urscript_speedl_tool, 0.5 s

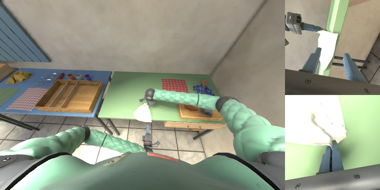R 65 815 519, 0 98 18, -53 -15 83, 2. L 48 870 292, 5 10 99, -1 100 -10, 50. Base. Head 0 52. Camera 1667, 0 79 61, 100 0 0

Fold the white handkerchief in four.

speedl(in_tool([0.000, 0.000, 0.001, 0.00, 0.00, 0.00]), a=5) # right
rq_move(254) # right
speedl(in_tool([0.033, 0.002, 0.063, 0.05, 0.00, 0.01]), a=5) # left
rq_move(149) # left
set_base([0.000, 0.000, 0.000])
set_head([0.00, 0.00])
